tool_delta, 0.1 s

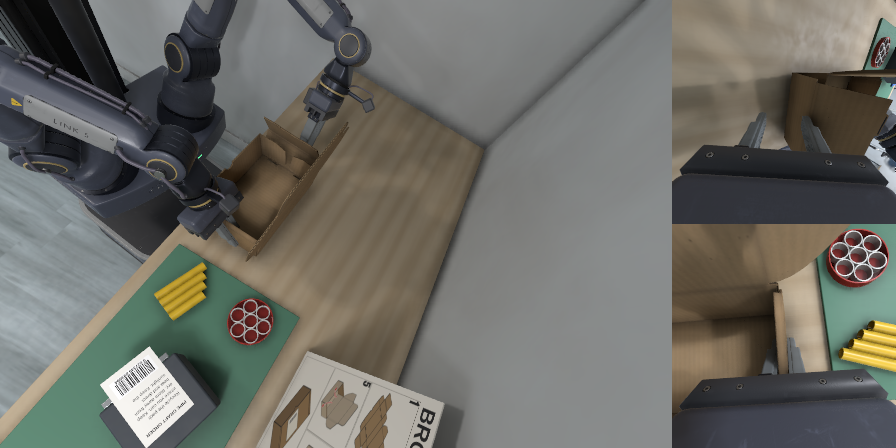R -57 646 251, 43 87 -24, -50 1 -87, 9. L 78 604 494, -28 82 -49, -41 -57 -72, 50. Base. Camera 1461, 22 88 42, 97 -24 0

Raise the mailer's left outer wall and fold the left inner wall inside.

R500500502499501500497 L500547505500500500501 B500500500
